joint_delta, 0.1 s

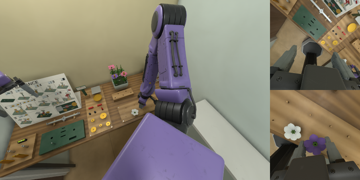R joints 146 35 -33 138 7 9 -65, 262 -403 70, 9 1 -100, 13 -99 0, 52. L joints 141 -7 29 62 16 -96 58, 564 38 405, 0 0 -100, 0 -100 0, 94. Torso joints 829. Base. Head -55 52. Camera 93 -61 730, 35 -50 -79, -82 -57 0

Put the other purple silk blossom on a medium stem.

R543420499456540357540494 B500500500 E501500
